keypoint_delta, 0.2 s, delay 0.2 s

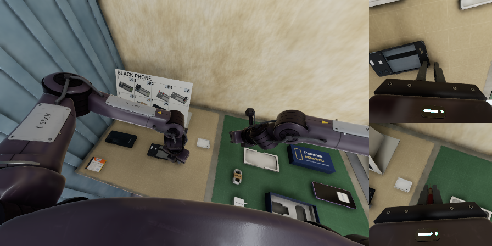R 233 536 317, -9 85 52, 99 0 17, 10. L -38 636 236, -1 100 0, 86 1 -51, 18. Base. Head 5 54. Camera 1509, 0 81 59, 100 0 0

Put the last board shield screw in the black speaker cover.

R500500500511501502491501499 L500497500496499502504500498 B500500500 E501500
